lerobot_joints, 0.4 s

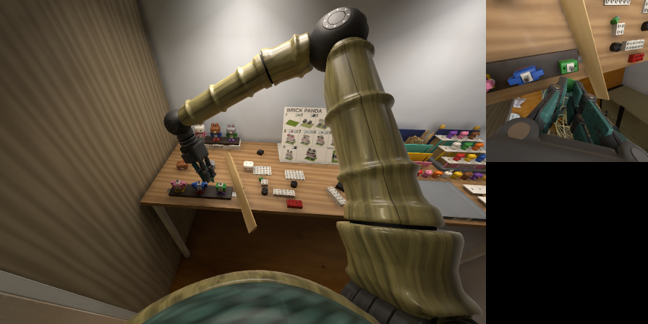R joints 125 17 53 106 -52 -81 -67, 611 -17 902, -26 -27 -93, -66 -65 38, 12. Torso joints 520. Base. Head -16 41. Camera 131 -24 1376, 72 -21 -66, -28 -96 0
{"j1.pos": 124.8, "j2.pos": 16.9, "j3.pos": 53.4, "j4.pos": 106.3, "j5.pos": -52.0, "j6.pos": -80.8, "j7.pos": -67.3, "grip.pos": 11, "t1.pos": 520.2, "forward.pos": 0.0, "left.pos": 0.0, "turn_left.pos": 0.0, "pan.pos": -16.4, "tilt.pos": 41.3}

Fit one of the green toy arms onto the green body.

{"j1.pos": 130.1, "j2.pos": 21.0, "j3.pos": 47.3, "j4.pos": 111.1, "j5.pos": -50.8, "j6.pos": -62.3, "j7.pos": -33.7, "grip.pos": 0, "t1.pos": 519.9, "forward.pos": 0.0, "left.pos": 0.0, "turn_left.pos": 0.0, "pan.pos": -16.2, "tilt.pos": 41.3}
